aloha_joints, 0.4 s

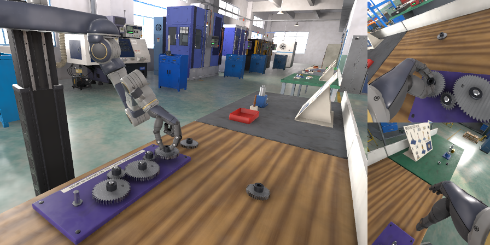R joints 52 95 -60 98 61 -115 109, 517 -301 301, 27 20 -94, 34 -93 -10, 96, tips 15 -12 123, 21 106 124, 4 106 125, -13 107 122, -28 104 102. L joints 36 27 -58 113 -7 -100 70, 493 184 61, 18 -17 -97, -73 -69 -2, 17, tips 15 -30 124, 24 -63 125, 6 -62 125, -10 -43 56, -22 -41 51. Torso joints 574. Base. Camera 973 -281 379, -62 71 -33, 74 67 5
[0.631, 0.475, -1.018, 1.970, -0.125, -1.746, 1.222, 0.18, 0.015, -0.030, 0.124, 0.024, -0.063, 0.125, 0.006, -0.062, 0.125, -0.010, -0.043, 0.056, -0.022, -0.041, 0.051, 0.908, 1.665, -1.045, 1.711, 1.058, -2.009, 1.896, 1.00, 0.015, -0.012, 0.123, 0.021, 0.106, 0.124, 0.004, 0.106, 0.125, -0.013, 0.107, 0.122, -0.028, 0.104, 0.102, 0.574, 0.000, 0.000, 0.000]

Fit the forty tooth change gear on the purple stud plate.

[0.650, 0.437, -1.034, 1.958, -0.151, -1.707, 1.216, 0.02, 0.017, -0.051, 0.116, 0.022, -0.052, 0.122, 0.005, -0.051, 0.120, -0.010, -0.043, 0.056, -0.021, -0.041, 0.051, 0.908, 1.665, -1.045, 1.712, 1.058, -2.009, 1.896, 1.00, 0.015, -0.012, 0.123, 0.021, 0.106, 0.124, 0.004, 0.106, 0.125, -0.013, 0.107, 0.122, -0.028, 0.104, 0.102, 0.574, 0.000, 0.000, 0.000]
